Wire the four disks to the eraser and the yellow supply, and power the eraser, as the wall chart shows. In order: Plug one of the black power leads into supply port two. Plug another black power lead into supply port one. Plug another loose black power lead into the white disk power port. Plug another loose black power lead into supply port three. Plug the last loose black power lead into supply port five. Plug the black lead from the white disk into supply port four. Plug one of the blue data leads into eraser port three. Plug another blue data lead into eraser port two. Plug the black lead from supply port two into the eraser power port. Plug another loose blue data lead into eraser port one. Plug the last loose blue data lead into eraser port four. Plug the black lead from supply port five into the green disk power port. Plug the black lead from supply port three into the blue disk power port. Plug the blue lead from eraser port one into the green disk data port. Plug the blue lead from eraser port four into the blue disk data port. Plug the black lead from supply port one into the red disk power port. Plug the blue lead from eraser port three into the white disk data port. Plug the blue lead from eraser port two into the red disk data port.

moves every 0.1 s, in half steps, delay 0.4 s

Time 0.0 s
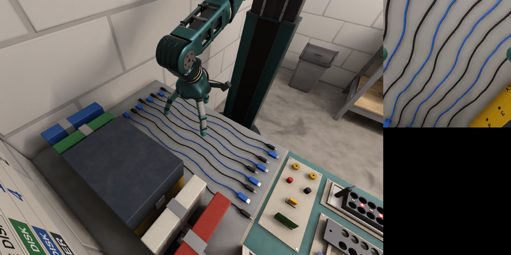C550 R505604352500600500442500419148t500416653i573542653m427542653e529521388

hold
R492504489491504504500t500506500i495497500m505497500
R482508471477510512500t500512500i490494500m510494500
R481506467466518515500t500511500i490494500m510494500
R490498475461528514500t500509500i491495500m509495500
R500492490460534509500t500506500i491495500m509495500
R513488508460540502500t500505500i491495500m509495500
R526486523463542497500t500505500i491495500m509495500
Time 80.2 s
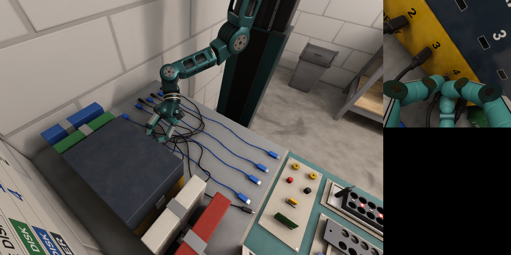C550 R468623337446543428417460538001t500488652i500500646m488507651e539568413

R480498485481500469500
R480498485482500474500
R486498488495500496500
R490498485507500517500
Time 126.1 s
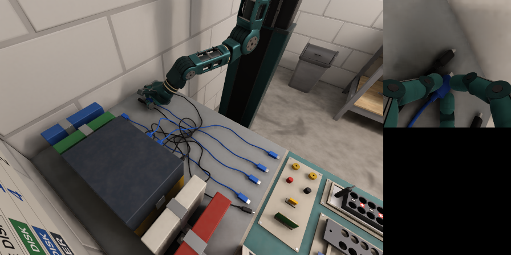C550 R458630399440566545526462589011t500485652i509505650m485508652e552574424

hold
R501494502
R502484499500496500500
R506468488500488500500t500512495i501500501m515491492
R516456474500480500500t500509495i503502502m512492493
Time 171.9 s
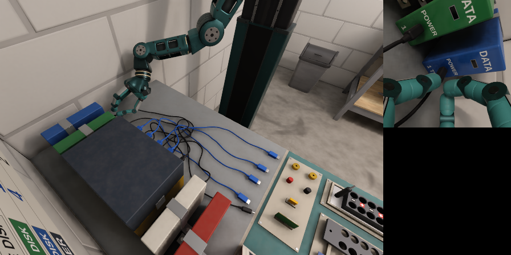C550 R433619370436540435426444538010t500482651i504502646m485509651e520566422

R614454481502462506500
R619462468503460505500
R617472455505460504500
R616482443507458503500
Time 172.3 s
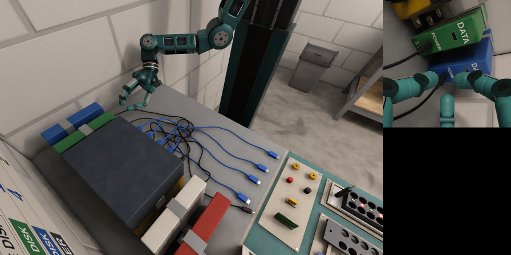C550 R445612371444539427423443528024t500479652i517510651m482510652e529570424

R616492439507458503500
R614504440508460501500
R615516444510460500500
R617526450512460499500
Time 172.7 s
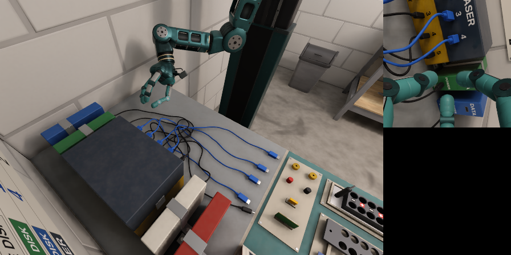C550 R470604365463540416421439506026t500478653i518511652m481511653e542573424

R617532455513460498500
R620534458515460497500
R621532460515460497500
R621532460515460494500
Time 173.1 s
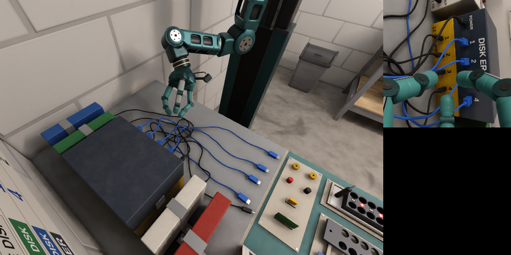C550 R494604353488545412423439479026t500478653i518511652m481511653e549573423

R620530458517460493500
R614532457519462492500
R606534456519464492500
R587536457516468491500
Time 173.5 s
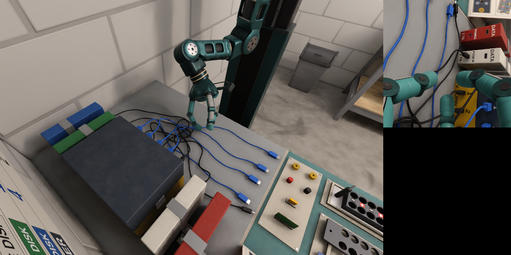C550 R520611344513554417432443453026t500478653i518511652m481511653e552574424

R567532460513472491500
R541524469510482493500
R521516478505488497500
R508508490
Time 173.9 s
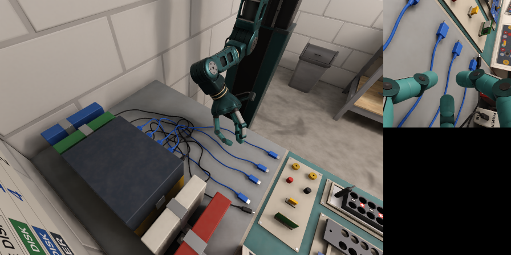C550 R544618336536563431446454430026t500478653i518511652m481511653e550573418

hold
hold
hold
R506504488
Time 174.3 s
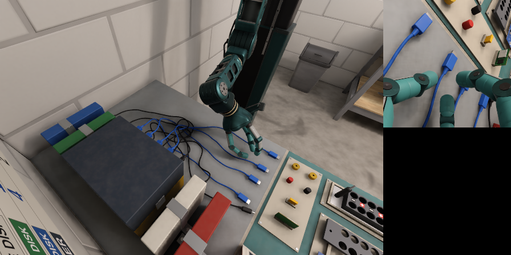C550 R555624329548566442455462419026t500478653i518511652m481511653e547571408

R514510478
R522514468
R525516466
R527516469
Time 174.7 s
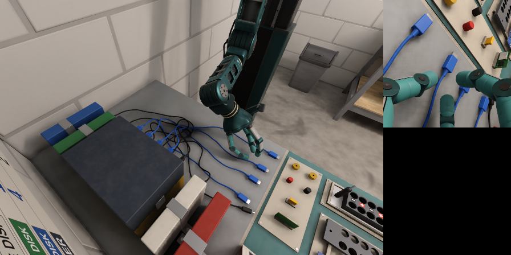C550 R555624329549565442456462419026t500478653i518511652m481511653e547571407

R526516477
R517514486
R510512493
hold
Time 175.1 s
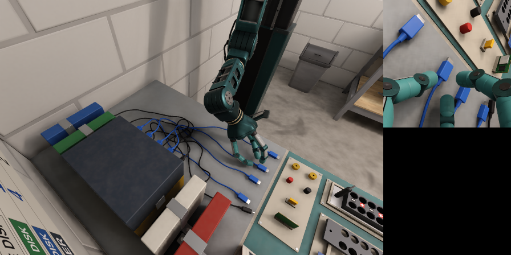C550 R559627323549566442456462419026t500478653i518511652m481511653e546570403

hold
Rt500497501
Rt500501501i498499500m502499500
Rt500503501i496498500m504497500
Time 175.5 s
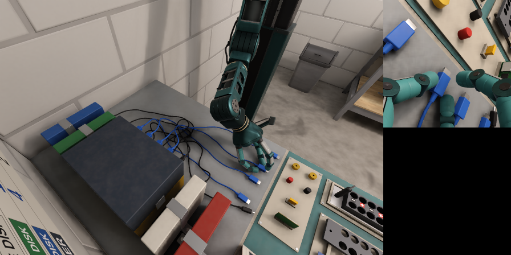C550 R563629320549565442456462419025t500480652i518511652m481511653e547569400

hold
Rt500504500i496498500m505497500
Rt500499500i496498500m500500499
Rt500502499i497498499m504498498
R499504498t500508496i492495495m511494494
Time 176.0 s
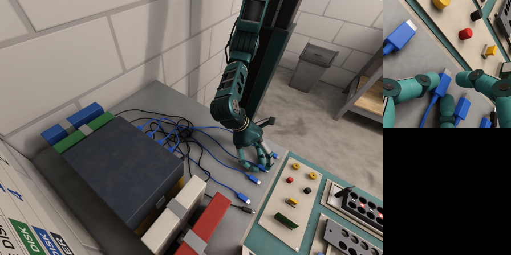C550 R563629320549565442456462419022t500481652i517510652m483510653e547569400

R499504498t500513494i486492491m517490491
Rt500514494i486492491m518490490
R499502498500500500500i491495494
Ri497498498
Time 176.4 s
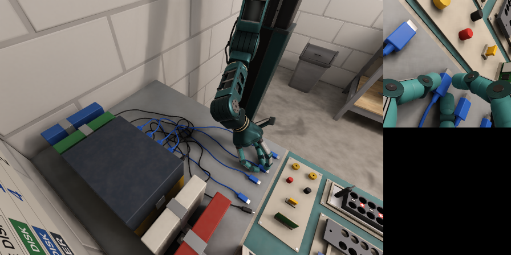C550 R563630320549565442456462419017t500483652i513507652m484509653e547569400

Ri499500500
Rm517490490
R499500498
R497494500500502500500
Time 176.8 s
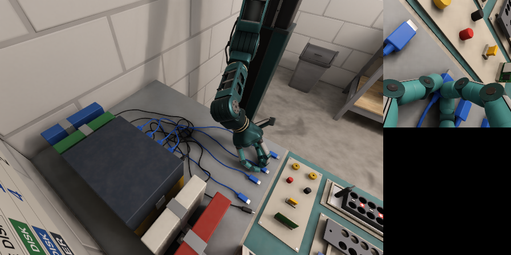C550 R563630320549565442456462419005t500485652i500500644m486508652e547569399

R496484501500504500500
R483472507500512500500t500508496i504502503m512493494
R467466516500522500500
R442464528500536500500i503502502
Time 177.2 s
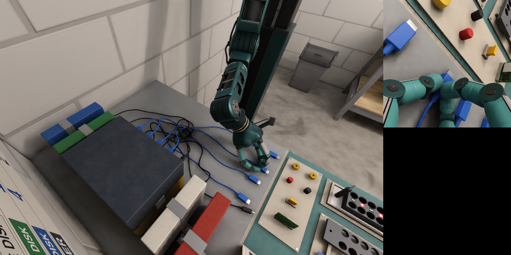C550 R563630320549565443455462419005t500485652i500500644m486508652e547569399

R421466538500546500500t500505498i505503503m507495497
R406462544500554500500t500506497i503502501m508495496
R400456545500556500500t500507496i501500500m510493495
R396452546500558500500t500509496i497498498m512492494
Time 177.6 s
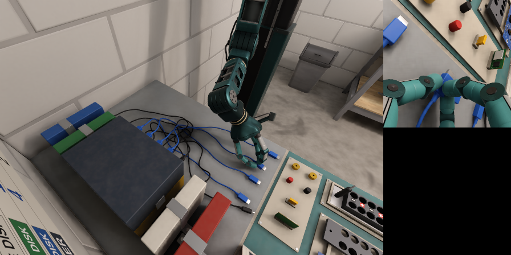C550 R558624322542566437447462424007t500485652i503502647m486508652e547571404

R393452546500556500500t500510495i495497497m514491492
R389454548498554501500t500512494i495497496m515490491
R388458549498552501500t500513493i495497496m516490490
R386464550500552500500i497498498m516490490
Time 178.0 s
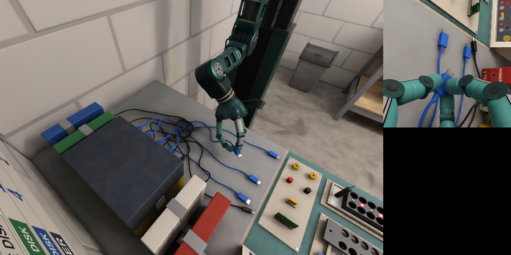C550 R538615330516566426422462449009t500484652i506503648m485508652e550573418

R385470551500550500500m516490491
R382476555501546502500m516490491
R385482558501544502500
R386488560500540500500
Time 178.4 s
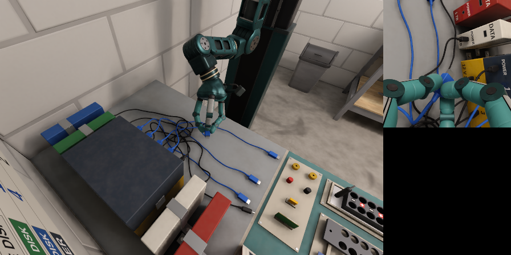C550 R514606340488565425409462482005t500485652i500500644m486508652e553574424

R383494560500536500500
R381502554501534502500t500511495i501500501m513491493
R380512545501530502500t500512494i500499500m515490491
R385524527501526502500t500513494i499499499m516489491
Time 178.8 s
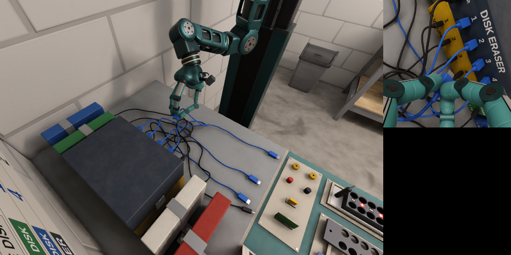C550 R490602352465566433408463512004t500485652i500500644m486508652e551574423

R392534510500520500500i498499499m516489491
R415534491500514500500m516489491
R437528480501510502500m516489491
R465518478m516489491
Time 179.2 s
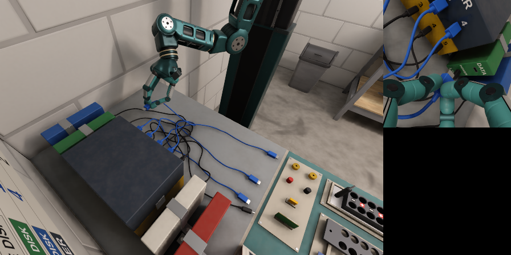C550 R465603363451566443413463532005t500485652i500500644m486508652e541572421

R484508484m516489491
Rt500511495i501500500m513491492
R500500497t500508496i503501502m510492494
Rm510492494
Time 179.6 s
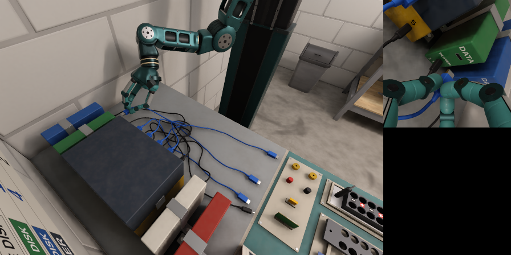C550 R448609361445566448417462540004t500485652i500500644m486508652e529569418

R500500500t500506497i505503504m507494496
R499500498t500505498i506503504m506495497
R492500489499498498500m506495497
R485500479500496497500i502501501m506495497
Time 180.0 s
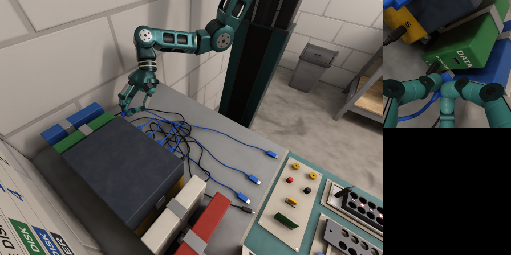C550 R447610360445565448417462541006t500485652i501501645m486508652e527568417

R485498479t500506497m506495497
R490500485m506494497
R494500492m506494497
R495498493m506494496
